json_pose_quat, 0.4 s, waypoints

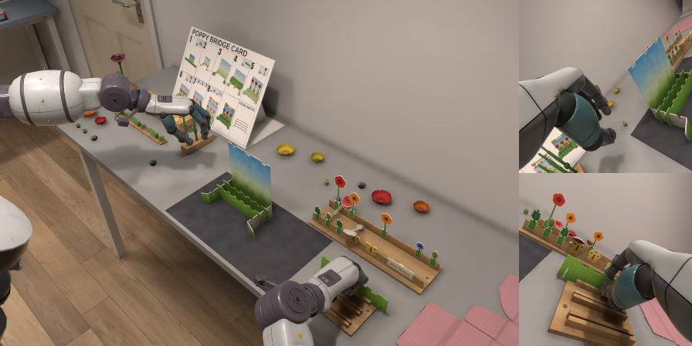R 795 -110 27, 45 4 -89, 89 8 46, 0, tips 27 72 143, 30 89 156, 8 54 93. L 708 484 148, 36 -14 -92, -86 33 -38, 26, tips 22 -34 153, 30 -81 155, 5 -81 154. Base. Camera 322 -577 922, 37 67 -64, 85 -52 -4
{"right": {"position": [0.795, -0.110, 0.027], "rotation": [0.157, 0.656, 0.717, 0.173], "gripper": 0.000, "thumb": [0.027, 0.072, 0.143], "index": [0.030, 0.089, 0.156], "middle": [0.008, 0.054, 0.093]}, "left": {"position": [0.708, 0.484, 0.148], "rotation": [0.111, -0.556, 0.808, -0.161], "gripper": 0.026, "thumb": [0.022, -0.034, 0.153], "index": [0.030, -0.081, 0.155], "middle": [0.005, -0.081, 0.154]}, "base": [0.000, 0.000, 0.000]}

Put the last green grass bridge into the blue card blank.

{"right": {"thumb": [0.028, 0.078, 0.140], "index": [0.030, 0.084, 0.155]}}
